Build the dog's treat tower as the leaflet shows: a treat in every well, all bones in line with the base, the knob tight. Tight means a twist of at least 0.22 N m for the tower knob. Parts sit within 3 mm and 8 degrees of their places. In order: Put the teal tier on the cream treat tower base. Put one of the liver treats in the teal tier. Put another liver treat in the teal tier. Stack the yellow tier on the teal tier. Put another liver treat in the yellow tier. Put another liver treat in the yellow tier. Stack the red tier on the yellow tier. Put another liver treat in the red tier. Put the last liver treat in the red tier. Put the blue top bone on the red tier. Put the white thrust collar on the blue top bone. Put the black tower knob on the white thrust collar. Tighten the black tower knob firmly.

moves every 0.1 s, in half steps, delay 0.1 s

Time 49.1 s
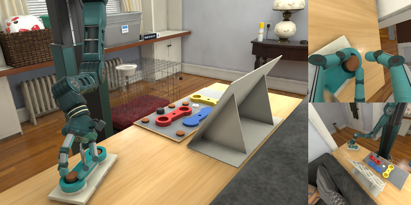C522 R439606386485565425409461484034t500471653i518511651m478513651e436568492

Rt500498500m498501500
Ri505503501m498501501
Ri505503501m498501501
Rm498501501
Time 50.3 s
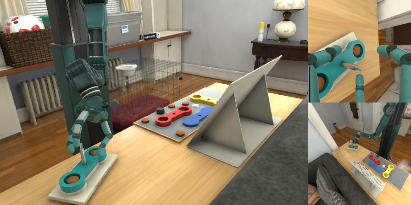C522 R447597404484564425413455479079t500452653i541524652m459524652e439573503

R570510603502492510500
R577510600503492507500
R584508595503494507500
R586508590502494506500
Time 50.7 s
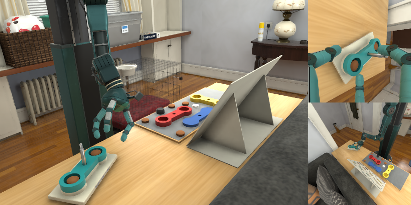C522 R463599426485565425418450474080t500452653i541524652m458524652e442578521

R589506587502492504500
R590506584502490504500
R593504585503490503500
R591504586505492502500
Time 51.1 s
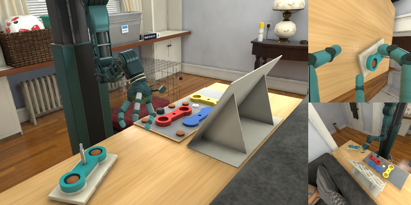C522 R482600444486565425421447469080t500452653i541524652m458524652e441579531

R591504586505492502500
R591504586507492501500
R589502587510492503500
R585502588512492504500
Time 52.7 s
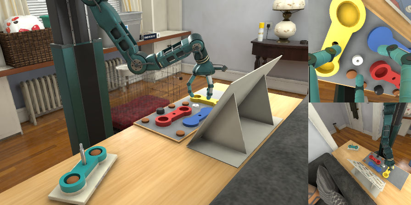C522 R554607522497599485434487426080t500452653i541524652m458524652e480568527

R526516526524502495500
R513512510
hold
hold
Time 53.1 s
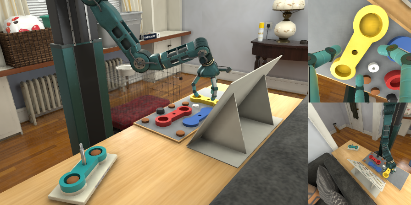C522 R559610527499600500433499426080t500452653i541524652m458524652e484566526

hold
R499522498
R499542498
R497544499
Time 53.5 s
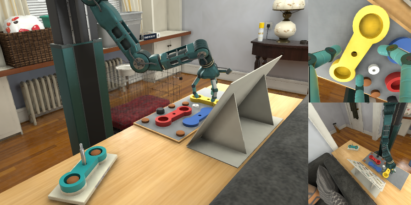C522 R558613527500600500433499426080t500452653i541524652m458524652e483566526

R500532500
R500516500
hold
R500500500
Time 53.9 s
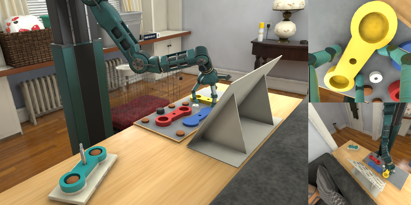C522 R558618527500600500433500426080t500452653i541524652m458524652e482567526

Rt500503500i498499500m502499500
Rt500509500i493496500m507496500
Rt500512500i490494500m510494500
Rt500512500i490494500m510494500
Rt500498500i490494500m511494500
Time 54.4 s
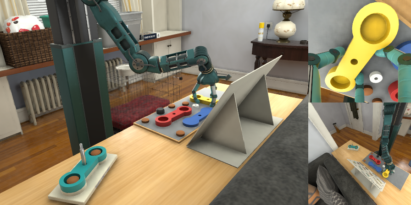C522 R558618527500600500433500426063t500461653i534520652m465520653e482567526

Ri501500500m511494500
Rm511493499
Rt500508498i495497498m502499498
Rt500517496i485491495m505496496
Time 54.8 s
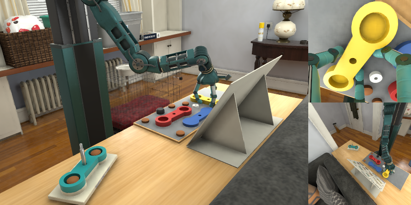C522 R558618527500600500433500426057t500457653i533519653m475515653e482567526

Rt500523494i478487492m512492493
Rm515490493
Ri483489493m514490494
Rt500520495i485490494m513491495
Ri486490494m512490495
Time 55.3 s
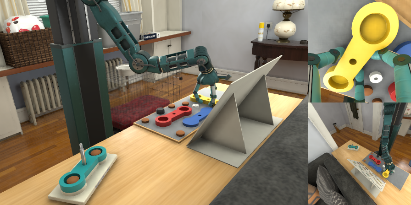C522 R558618527500600500433500426049t500459653i526515651m476514651e482567526

Ri486490494m511490495
Rt500520494i487489494m511490495
Ri487489494m510489495
Ri488489494m510489495
Ri488488494m510488495
Ri488488494m509488495
Ri489487494m509488495
Ri489487494m509487495
Ri489487494m508487495
R498486501i489487494m508487495
R498460496i490486494m508486495
R484444476502506499500i490486494m507486495
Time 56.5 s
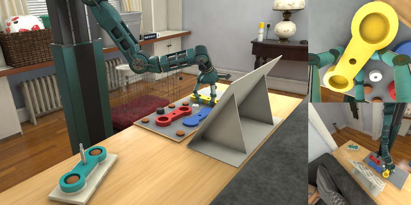C522 R558616527500600500433500426049t500459653i525515651m476514651e482567526

R459444446502516499500i490486494m507486495
R432458424502522499500t500521494i491486495m506486496
R419470412502524499500i491486495m506486496
R413482408502526499500i492486495m506486496
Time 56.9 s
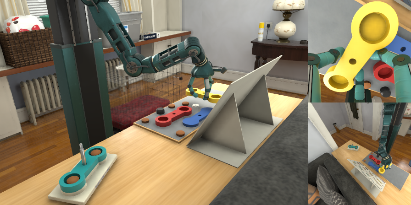C522 R548606515501600501425502434048t500459653i525515651m476514651e476569523

R410486407500528500500i492486495m505485496
R409488408500526500500i492486495m505486496
R410486407501526502500i492485495m505486496
R412484406499524503500i493485495m505486496
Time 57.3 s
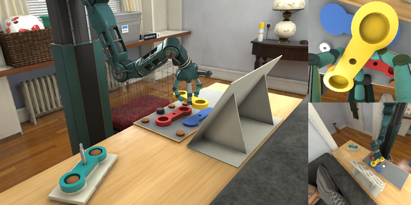C522 R529603495503600501414503450049t500459653i525515651m476514651e464574519

R416482405499524503500i493485495m505486496
R416482405499524503500i493485495m505486496
R415480403499522503500i493485495m505486496
R415482403499522503500i493485495m505486496
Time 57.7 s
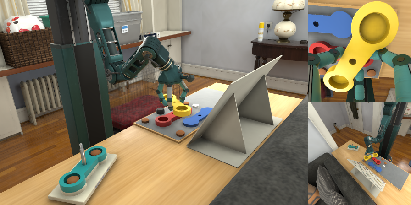C522 R511599475502600501406502466049t500459653i525515651m476514651e457575514

R413482403499524503500i493485495m505486496
R410482407498524501500i493485495m505486496
R409484409498524501500i493485495m505486496
R408484410500526500500i493485495m505486496
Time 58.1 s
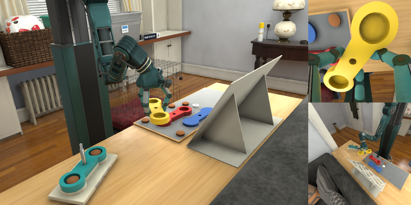C522 R492595456502600500402502483049t500459653i525515651m476514651e452573505

R406482411500526500500i493485495m505486496
R406480413498524501500i493485495m505486496
R406478413498522501500i493485495m505486496
R407476415499522503500i493485495m505486496
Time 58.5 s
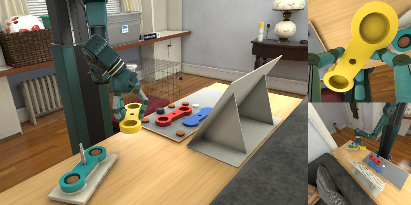C522 R472591437503600500400503501049t500459653i525515651m476514651e446569495

R406472417499520503500i493485495m505486496
R405470420498518501500i493485495m505486496
R404466422498516501500i493485495m505486496
R407466430500514500500i493485495m505486496
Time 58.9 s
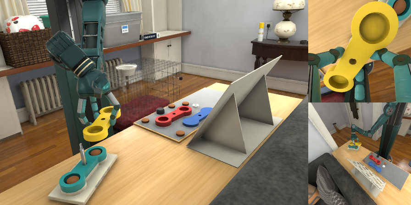C522 R451586419502600500401502515049t500459653i525515651m476514651e437561482

R414468442501512502500i494485496m505486496
R431478457499510503500i494485496m505486496
R451492470498506501500i494485496m505486496
R474502485i493485495m505486496
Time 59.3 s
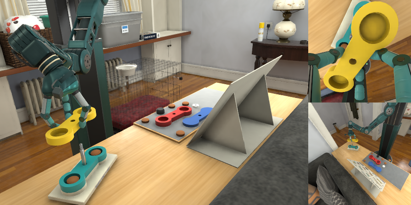C522 R434580408502600500403502523049t500459653i525515651m476514651e428551472

R491500493498502501500i493485495m505486496
Ri493485495m506486496
Ri494485495m506486496
R501500502i494485496m505486496
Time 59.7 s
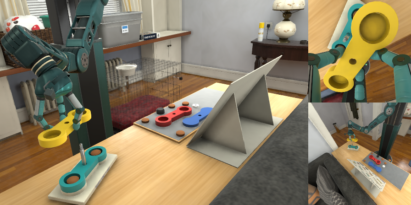C522 R432581406502600499403502525049t500459653i525515651m476514651e426549471

Ri494485496m505486496
R503502501i494485496m506486496
R517512495i494485495m506486496
R532522489i494485495m506486496
R536532488i494485496m506486496
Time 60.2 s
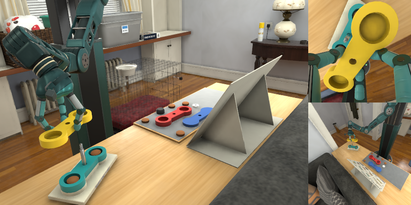C522 R434582406502600499403502524049t500459653i525515651m476514651e427550471

R533536491501502497500i494485496m506486496
R519542494i494485496m506486496
R507544497i494485496m506486496
R502536499i494485496m506486496
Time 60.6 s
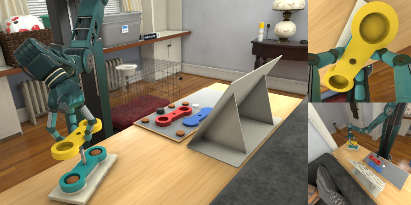C522 R440590404502600500403502525049t500459653i525515651m476514651e430551471

R501526502i494485496m506486496
R501518502i494485496m506486496
R500516500i494485496m506486496
R500508500i494485496m506486496
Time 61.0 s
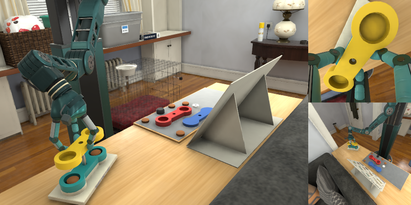C522 R440596404503600500403502525049t500459653i525515651m476514651e430552473

Ri494485496m506486496
Ri494485496m506486496
Ri494485496m506486496
R500502500i494485496m506486496
R500520500t500521493i494485496m506486496
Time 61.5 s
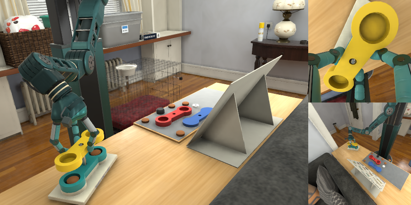C522 R440597404503600500403503525049t500459653i525515651m476514651e430553473

R500540500i494485496m506486496
R500548500i494485496m506486496
R500544500i494485496m506486496
R501532502i494485496m506486496
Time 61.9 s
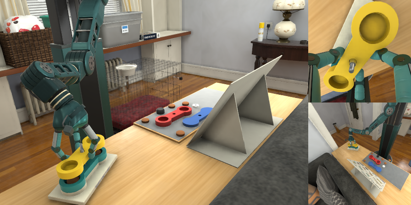C522 R440604404503600500403502525049t500460652i525515651m476514651e430553473

R501520502i494485496m506486496
Ri494485496m506486496
R500502500i494485496m506486496
Ri494485496m506486496
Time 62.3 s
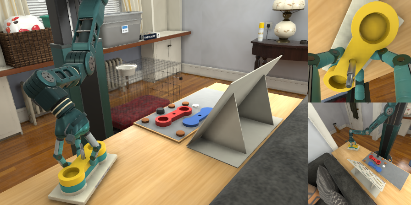C522 R440609404503600500403503525049t500460652i525515651m476514651e431554474

Ri494485496m506486496
Rt500516495i493492497m505490497
Rt500506499i498496499m502496499
Rt500499500i501500500m499500500
Rt500499500i501501500m499501500
Rt500499500i502501500m498501500
Rt500499500i502501500m498501500
Rt500495500i507504501m493504501
Rt500492500i514508501m485509501
Rt500494500m486508501
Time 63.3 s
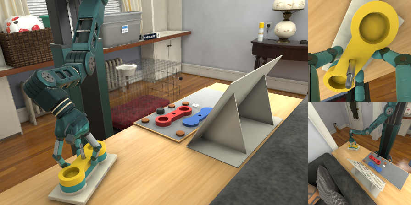C522 R440610404503600500403503525061t500454652i531518651m471517652e431554474

Rt500499500i507504501m492505501
Rt500503500
Rt500504500
hold
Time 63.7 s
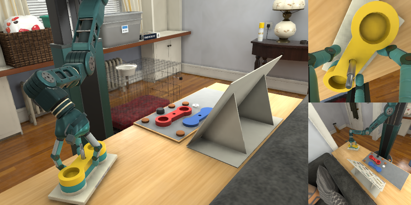C522 R440610404503600500403503525078t500451652i540523653m460523653e431554474

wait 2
R500496500
R500486500e500486500
R500472500e500470500
R500458500e500458500
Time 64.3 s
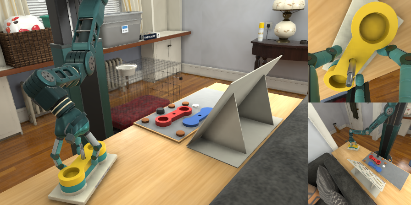C522 R440608404503600500403503525077t500453652i540523653m460523653e431553474

R501448502e500456500
R501446502e500456500
R501454502e500456500
R500456500e499456498
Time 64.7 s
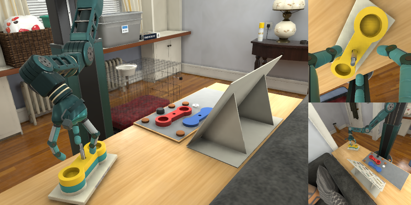C522 R440598404503600500403503525077t500453652i540523653m460523653e431544474

R500458500e499456498
R500456500e499456498
R500458500e500456500
R500458500e500456500
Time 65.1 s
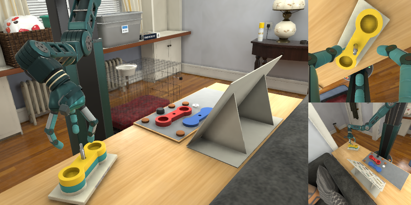C522 R440588404503600500403503525077t500453652i540523653m460523653e431534474

R500460500e500456500
R500468500e500456500
R500482500e500472500
hold
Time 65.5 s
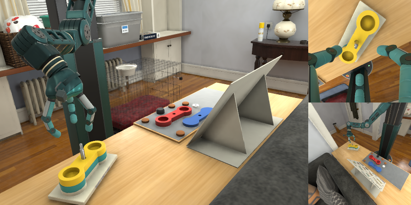C522 R440580404503600500403503525077t500453652i540523653m460523653e431525474

R500500500
hold
hold
R516506519490492508500t500503500i497498500m503498500
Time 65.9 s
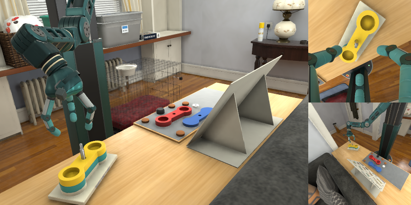C522 R440580404503600500403503525077t500453652i540523653m460523653e431524474

R536514541479486517500t500509500i492495500m508495500
R557522565468482522500t500512500i489494500m511494500
R571524579460480525500t500502500i498499500m502499500
R579528593455478527500t500506499i491495498m509495498
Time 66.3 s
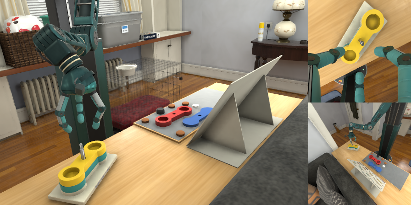C522 R447582411493599486402496517061t500461653i534519653m466519653e436535487

R584528600450476527500t500504500i496498500m504498500
R583526604452472526500t500505499i494496498m507496498
R581524605455468527500t500500501i500500501m500500501
R579524604463464526500t500501500
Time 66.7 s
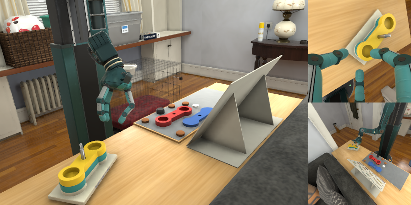C522 R464588431480585451402479504048t500467652i528516652m472516652e442548522

R579524604472464522500i501501501
R579524604484466519500t500501500
R579526604492468518500
R574528604498470516500
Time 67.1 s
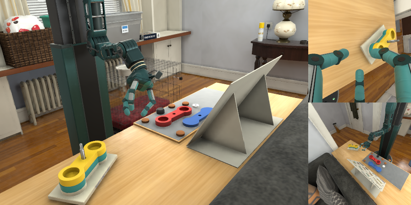C522 R481592452482569430409461486049t500467652i528516653m472516653e433548541

R571528607501472513500
R568526610502472510500
R563524613503470507500
R556524617506464504500
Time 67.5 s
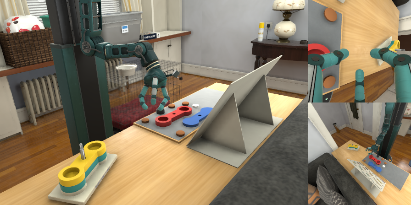C522 R497597475491565425418452468049t500467652i528516653m471516653e427548539

R550522618508458499500
R542520621511452495500
R534520622512448493500
R525518615513450488500
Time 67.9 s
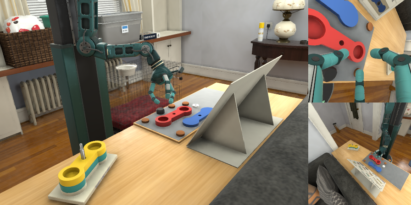C522 R509602500513568428432453444049t500467652i528516653m471516653e423548535

R516518604513454488500
R507520577511464491500
R502524549509476494500
R501518523
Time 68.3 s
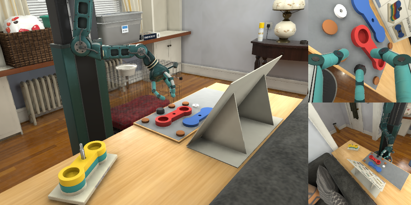C522 R513605521540570441451462421049t500467652i528516653m471516653e417546530

R501508508504496498500
hold
hold
R508512488
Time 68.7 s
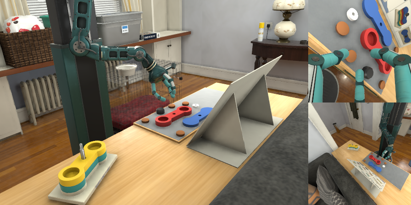C522 R513608525544571445455465418049t500467652i528516653m471516653e417546530

R516524481
R515532483
R509532490
R504528494
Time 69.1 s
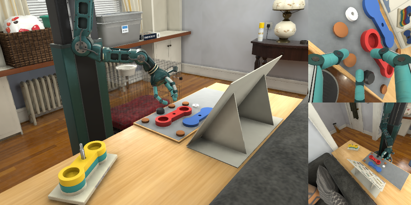C522 R516612522544571445455465418049t500467652i528516653m471516653e419547532

R502520499
R500510500
hold
Rt500502501i497498500m503498500
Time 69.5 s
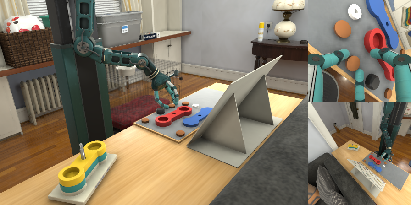C522 R517616521545571445455465418048t500468652i528516653m472516653e421547532

R497506499t500503500i495497499m505497499
R497506499t500506498i491495497m509495497
Rt500501500i499500500m501500500
Rt500498501
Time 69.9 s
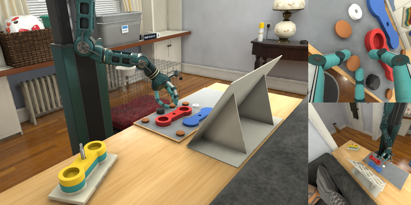C522 R517616521545571445455465418038t500472652i523514652m476514652e421547532

Rm497502501
Rt500497501
Rt500497501
R500500500500500500500
Rt500496501
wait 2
